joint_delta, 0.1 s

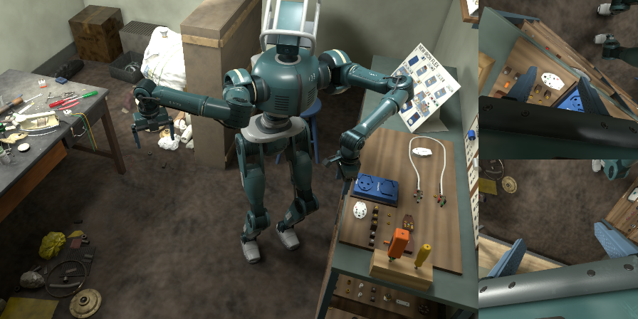R joints 113 13 70 107 64 97 54, 164 -571 345, 0 0 -100, 0 100 0, 110. L joints 106 16 -107 88 -74 78 -37, 472 29 198, 0 0 -100, -96 26 0, 66. Torso joints 432. Base. Camera 1252 -659 1253, -68 25 -69, 35 94 0

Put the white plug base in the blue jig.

L487519464515484461745482 B500500500
